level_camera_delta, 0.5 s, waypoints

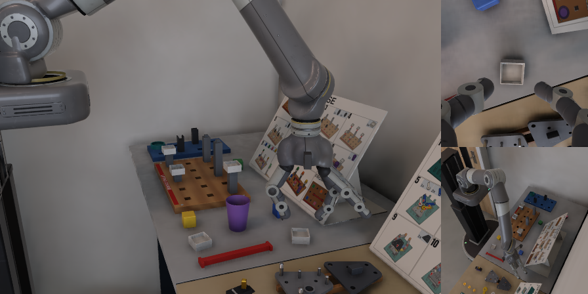R 176 408 771, 3 100 0, 99 -3 -11, 50, tips 0 -38 176, 30 125 157, 0 36 178, -30 124 157. Base. Camera 1282, 0 32 95, 100 1 0

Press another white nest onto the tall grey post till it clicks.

R500503500500500499501t500500500i500499500m500500500r500500500 B500500500
